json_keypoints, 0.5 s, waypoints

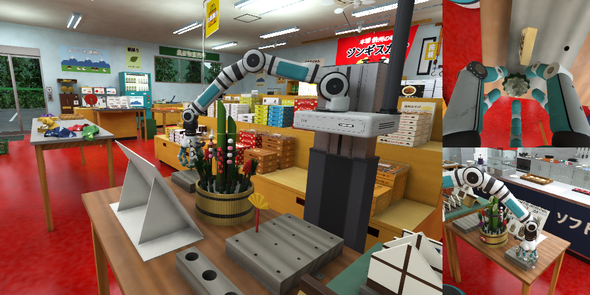R 469 -512 827, -1 0 -100, 71 -71 0, 59, tips 0 -37 147, 36 -12 147, 22 30 147, -22 30 146, -36 -11 147. Base. Camera 1084 580 1190, -58 -78 -22, -80 59 2
{"arm": {"points": [470.0, -512.2, 947.4, 441.4, -484.3, 827.6, 497.2, -540.0, 827.3], "thumb": [0.0, -37.4, 146.6], "index": [35.5, -11.5, 146.8], "middle": [22.1, 30.4, 146.7], "ring": [-21.9, 30.1, 146.3], "little": [-35.7, -11.5, 146.7]}, "base": [0.0, 0.0, 0.000]}

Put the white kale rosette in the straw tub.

{"arm": {"points": [469.4, -511.9, 938.0, 456.3, -499.4, 818.1, 481.5, -524.6, 818.0], "thumb": [0.0, -15.2, 138.8], "index": [6.5, -1.7, 135.2], "middle": [4.6, 6.5, 135.1], "ring": [-4.4, 6.6, 135.8], "little": [-6.7, -2.7, 135.2]}, "base": [0.0, -0.2, 0.000]}
